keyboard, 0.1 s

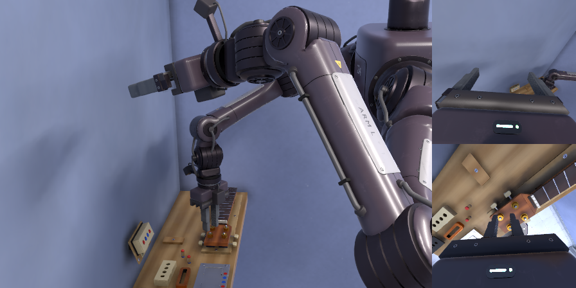R -38 673 1312, 0 100 0, 67 0 75, 26. L -91 163 831, -71 29 64, 66 -5 75, 110. Base. Camera 1592, -1 31 95, 100 3 0

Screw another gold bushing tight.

R> s2 q12
